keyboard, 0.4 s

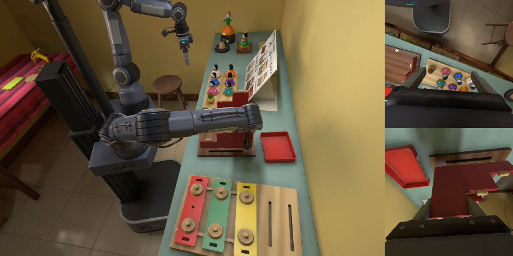R 135 699 642, 4 82 57, -100 0 8, 78. L -104 589 1077, 0 100 0, -11 0 99, 110. Base. Camera 1670, -9 72 69, 99 12 0

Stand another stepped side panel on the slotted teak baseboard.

R> f8 s1 x11
